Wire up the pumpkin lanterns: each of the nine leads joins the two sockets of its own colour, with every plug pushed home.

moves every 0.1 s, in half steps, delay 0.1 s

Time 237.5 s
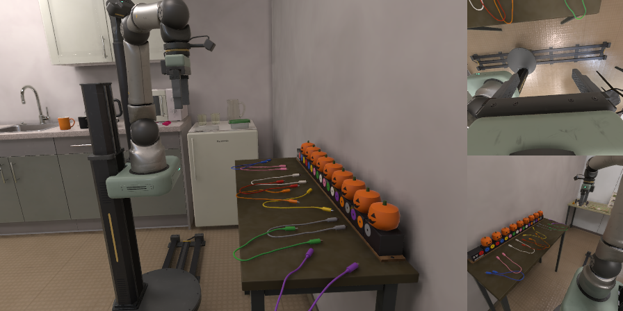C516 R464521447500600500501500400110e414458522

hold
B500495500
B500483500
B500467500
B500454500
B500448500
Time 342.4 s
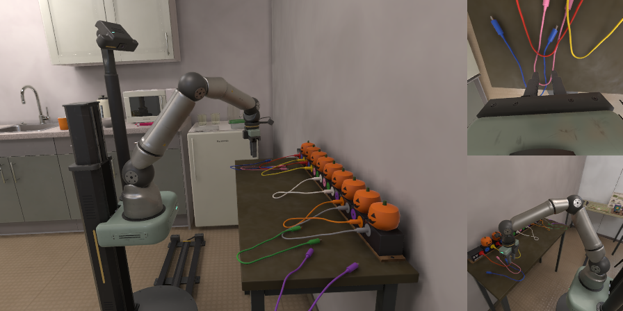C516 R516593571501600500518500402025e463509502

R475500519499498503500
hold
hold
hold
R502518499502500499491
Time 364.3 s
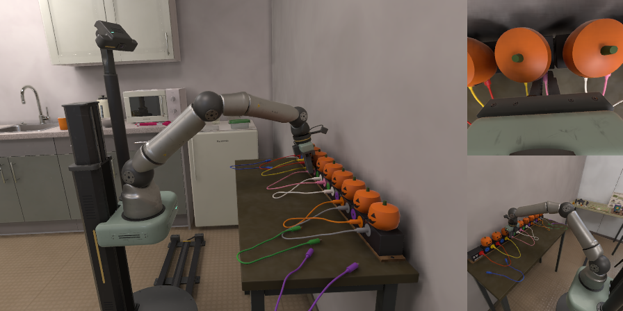C516 R573599522524597500502500400010e478525485

R497498499500500500500
hold
hold
R498498501500500500515
hold
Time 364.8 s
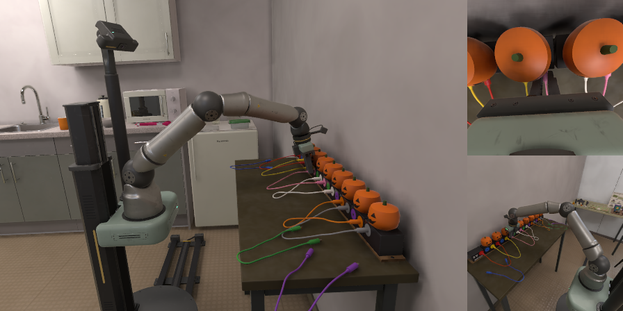C516 R573599522525597501502500400010e478525484

hold
hold
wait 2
R493480499
R483460505500502500500
R460460535500510500500
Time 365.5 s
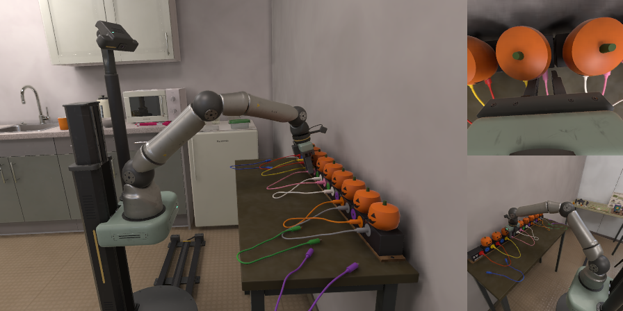C516 R572597522525597501502500400025e477524484

R440478570500520500500
R425492593500526500500
R421504599498528501500
R420508601498528501500e475472555
R420508601500530500500e479480554
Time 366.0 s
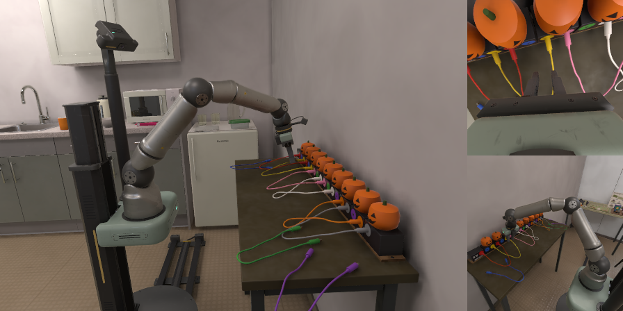C516 R556592540525597496483500401025e468513495

R423508598500530500500e480484558
R428510594500526500500e485490558
R443508573500520500500e489494543
R461504548500514500500e494498528
R481502523500508500500
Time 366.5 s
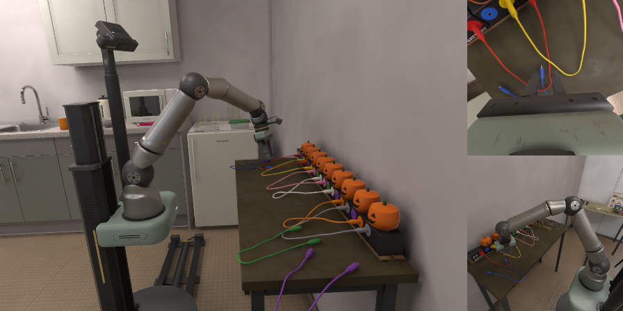C516 R536594566523597490460500408025e463509509

hold
hold
R501500502
R501502502499500498491
R502514499497500493500
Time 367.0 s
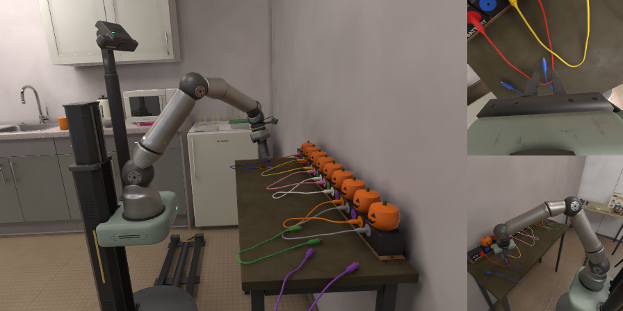C516 R534594569523597489456500410025e463509511

R506530498494498485500
R512544497495498487500
R515550494496500491500
R514544492
R507530497
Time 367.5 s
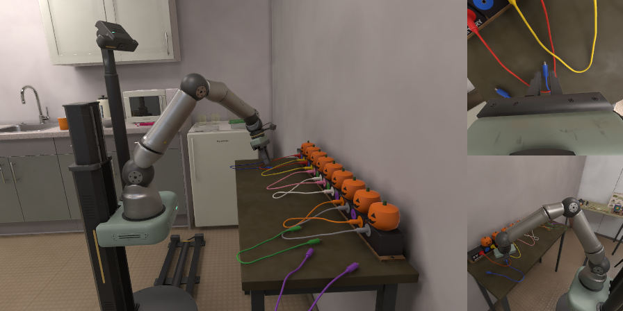C516 R536603568532594485457500410016e464510514

R504514499
R501504497
hold
hold
R500500500498500501484
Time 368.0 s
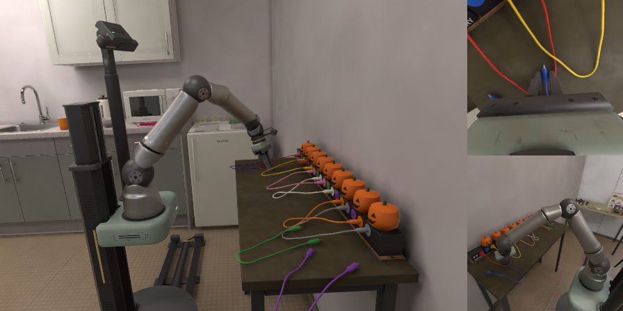C516 R537607567532593485457500410016e465511515

hold
R501500502500500500500
hold
R500500500
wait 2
R493482503
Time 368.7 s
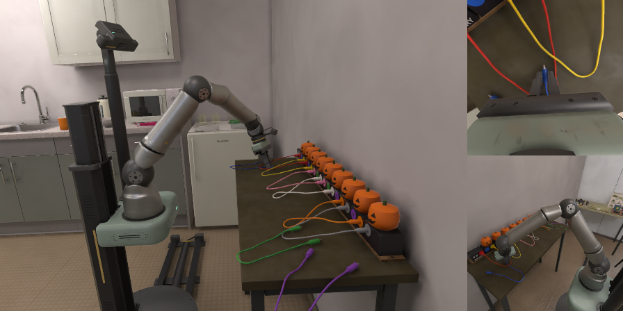C516 R537607567532593484457500410010e466512515

R487462505
R484438504500496500500e475480486
R494430496500492500500
R525446471501482502500
R560474446501470502500
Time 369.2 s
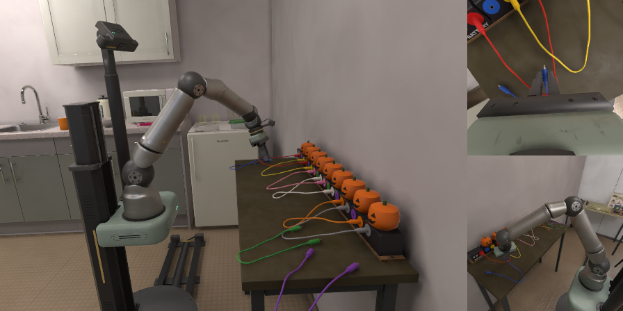C516 R535595567533593486460500409010e460507512

R579494429501466502500
R581500428501464502500
R581504428501464502500e537528442
R579506434500468500500e540534445
R567522453500476500500
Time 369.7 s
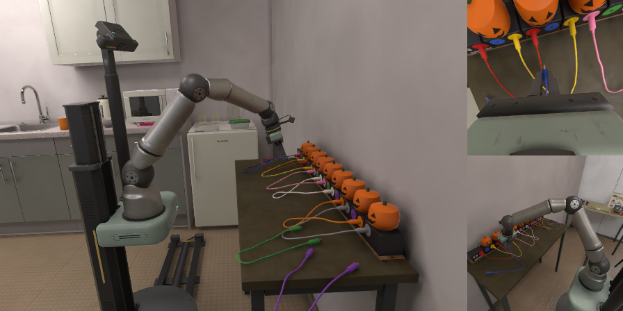C516 R555592550534594497490500401010e466511499

R557536475500486500500
R546530490
R533514497
R518506501
hold
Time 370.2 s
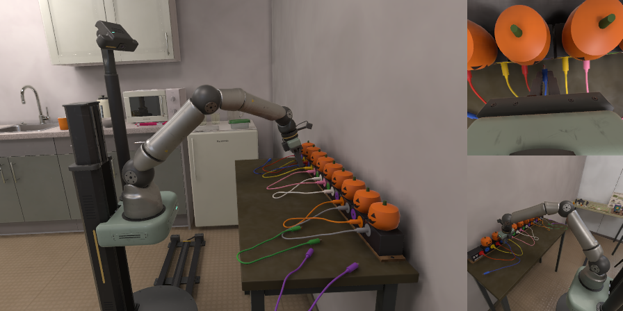C516 R569598543533594501502500400010e476521494

R500500500
hold
R502500499
R506498500
R513498499
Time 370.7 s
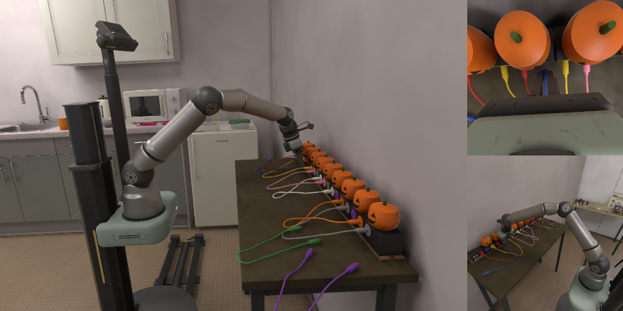C516 R570599543534594501501500400010e477521495

R519500499499498498500
R523502497500500496500
R531500496501500491500
R537502496
R537502496
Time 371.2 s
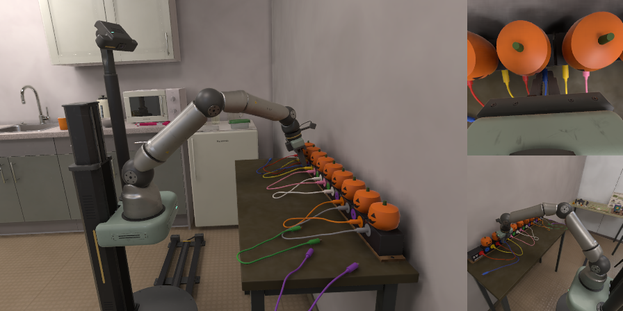C516 R572599543533594501502500400010e478523495

R533502495
hold
R504504500500500500500
hold
hold
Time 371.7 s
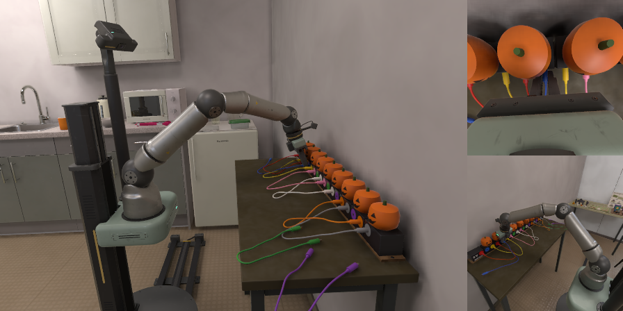C516 R573598543533594501502500400010e479524496

hold
hold
R504504499
R502502499
R499502498
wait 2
R497502499500502500500
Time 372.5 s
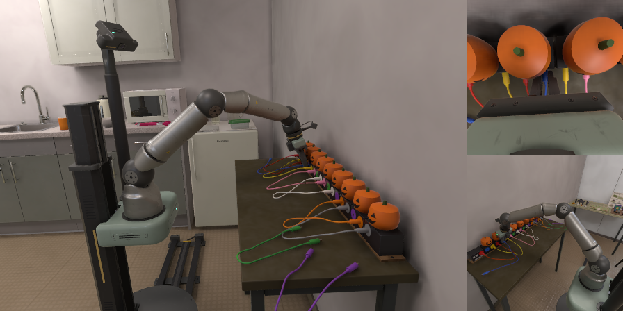C516 R573599543533594501502500400010e479523496

hold
hold
R497502499500500500515
hold
hold
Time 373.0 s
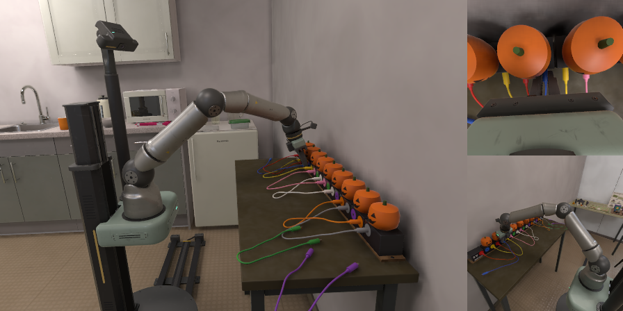C516 R573599543534594501502500400013e478523496

hold
hold
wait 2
R494482500
R484464504500498500500
R472460526500484500500
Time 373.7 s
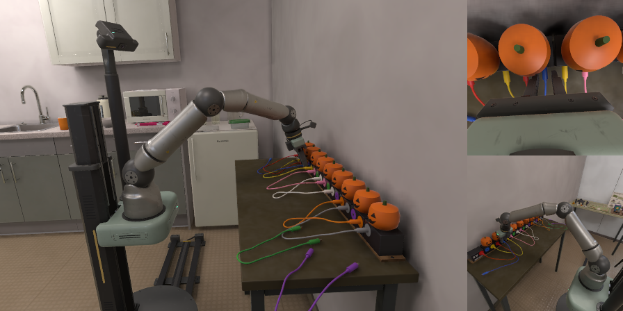C516 R572596543534594501502500400025e478522495

R463470552499468503500
R457484571500456504500
R456500583500450504500e507508501
R456508584500448504500e515514505
R458506584499448503500e515516511
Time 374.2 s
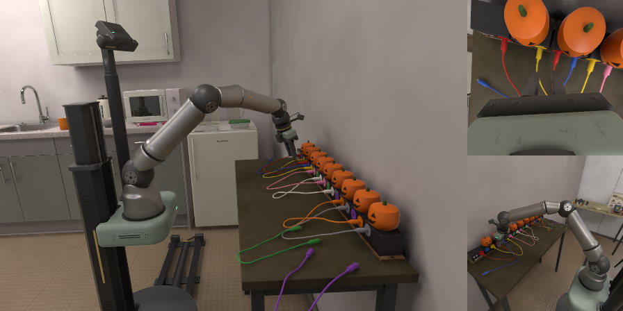C516 R561592560529595512537500407025e475519496

R456506584497448503500e517518517
R456508583497448503500e521522520
R456506583499448503500
R457506580499450503500
R457506580497452503500
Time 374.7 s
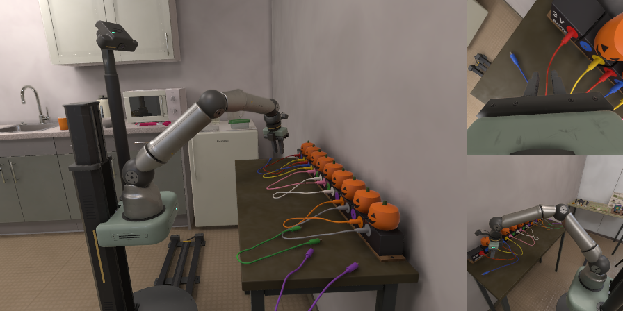C516 R549593582518596522577500436025e480525500

R460506572497454503500
R469506556498464501500
R482504535500476500500
R490502519500488500500
R498500505
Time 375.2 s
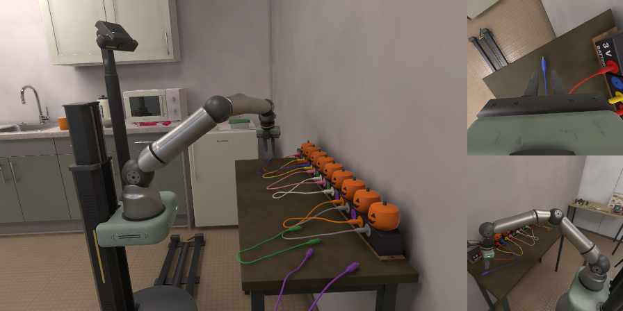C516 R541594598509597524594500465025e484530509

hold
hold
R501516504
R503532507e512518502
R504546511
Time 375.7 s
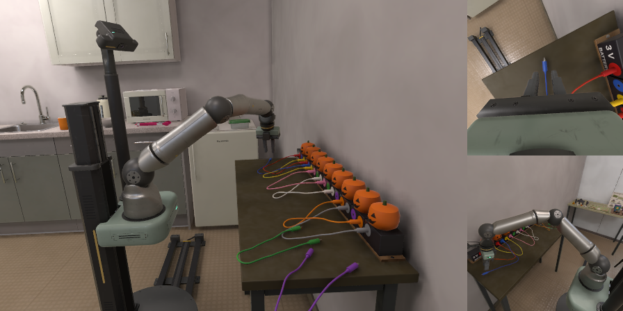C516 R541597598509597524594500465025e484531510

R504550511
R502544510
R503532507
R501516504
hold
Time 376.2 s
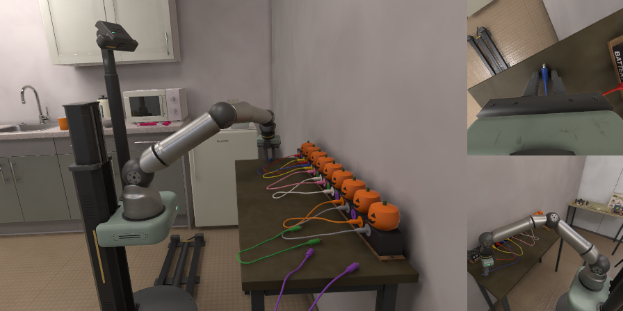C516 R542607601509597524594500465025e487536512

hold
hold
R500500500500502500475
hold
hold
hold
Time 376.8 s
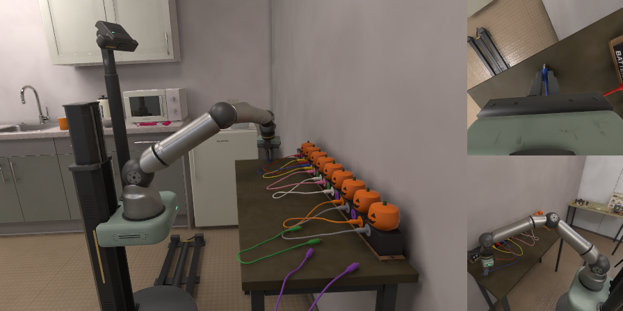C516 R542608601509597524593500464010e487536512

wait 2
R499480496
R498458490
R500438478500508500500
R505432470500518500500e481468480
R515448464500534500500
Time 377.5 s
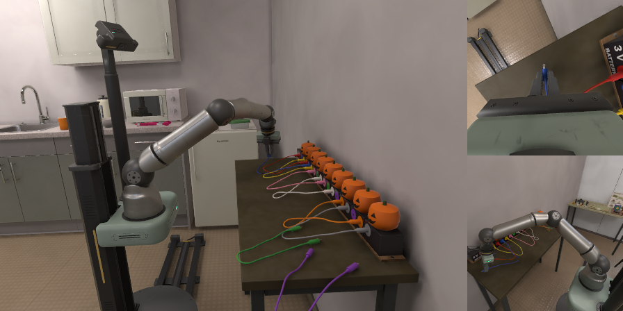C516 R542600599510597524593500462010e485532510

R528476463500546500500
R533492463498552501500
R533498463498554501500
R531500466500554500500
R531500466500552500500
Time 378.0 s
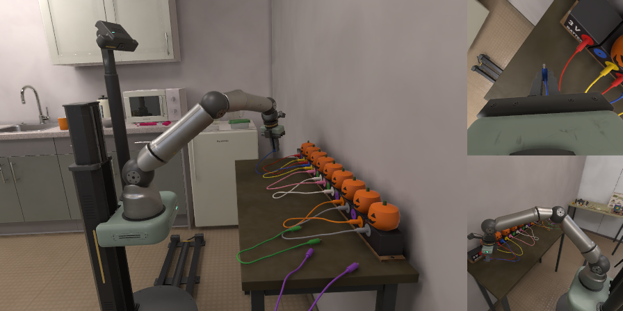C516 R548592588518597517569500428010e481526509

R533502463500552500500
R533502463500552500500e499500507
R533502465500552500500e502504510
R534508467500550500500e506508515
R538522472500542500500e513520516
